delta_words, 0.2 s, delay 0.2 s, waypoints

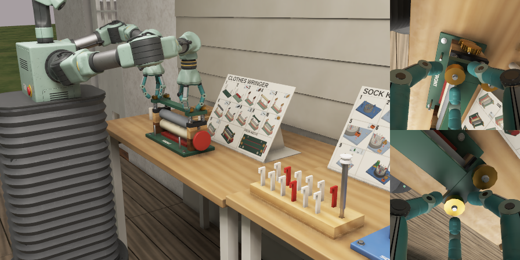R -30 376 1595, 0 100 0, 68 0 -73, 41, tips 0 -28 147, 24 14 146, -25 14 147. L -188 375 1849, 0 100 0, 22 0 98, 40, tips 0 28 147, 24 -14 146, -24 -14 146. Base. Camera 566, -1 28 96, 100 3 0

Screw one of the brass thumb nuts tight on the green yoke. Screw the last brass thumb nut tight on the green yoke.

R down 4 away 1 ccw 59 close 3t500503500i498499501m503499500 L down 3 ccw 59 close 3t500497500i498501500m501501500 B500501501
